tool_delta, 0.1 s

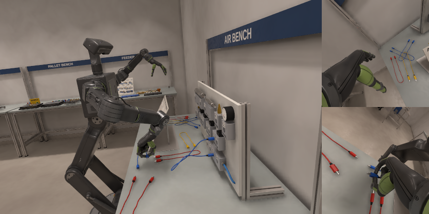R -127 498 901, 4 100 -5, -100 5 3, 1, tips 17 35 106, 21 57 108, 7 44 64, -10 41 57, -22 41 52. L -35 143 1677, -1 100 -1, -100 -1 -2, 96, tips 15 12 123, 21 -106 124, 4 -106 125, -13 -107 122, -28 -104 102. Base. Camera 554, -3 25 97, 99 11 0

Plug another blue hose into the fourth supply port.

R527485456513494490499t501508496i500491495m500501499r499501499l500501500 L500501500 B500500500
